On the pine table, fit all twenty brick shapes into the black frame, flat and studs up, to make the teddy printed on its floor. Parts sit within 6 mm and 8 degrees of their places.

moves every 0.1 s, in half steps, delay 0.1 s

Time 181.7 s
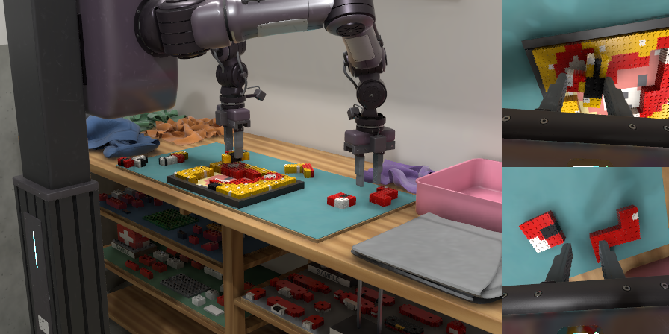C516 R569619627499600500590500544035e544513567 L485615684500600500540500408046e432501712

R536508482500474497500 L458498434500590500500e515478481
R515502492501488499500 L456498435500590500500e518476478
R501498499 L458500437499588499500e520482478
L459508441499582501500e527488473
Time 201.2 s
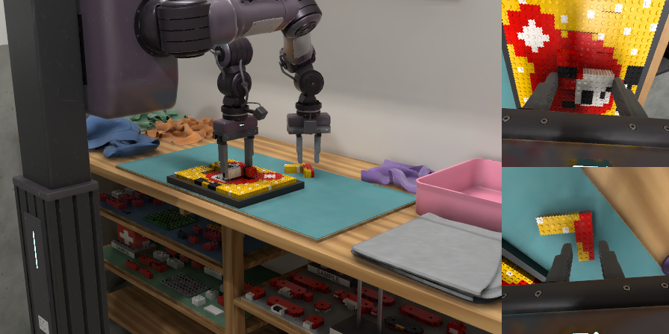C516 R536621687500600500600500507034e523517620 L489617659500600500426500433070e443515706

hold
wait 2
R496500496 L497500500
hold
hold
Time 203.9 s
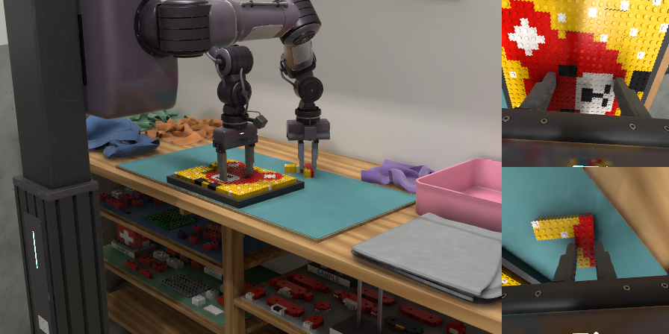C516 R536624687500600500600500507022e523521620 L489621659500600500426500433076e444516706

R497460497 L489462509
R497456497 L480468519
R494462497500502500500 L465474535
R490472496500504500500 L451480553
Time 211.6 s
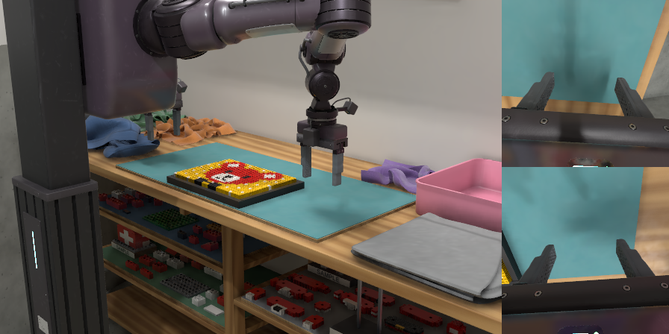C516 R538610610500600500567500426080e539512542 L435610722500600500426500433080e366513720

hold
hold
hold
hold
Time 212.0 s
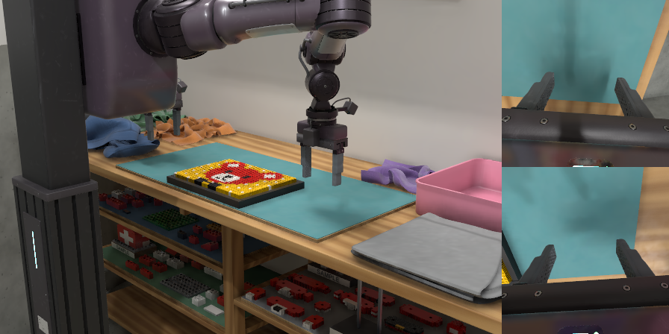C516 R538610610500600500567500426080e539512542 L435610722500600500426500433080e366513720

done
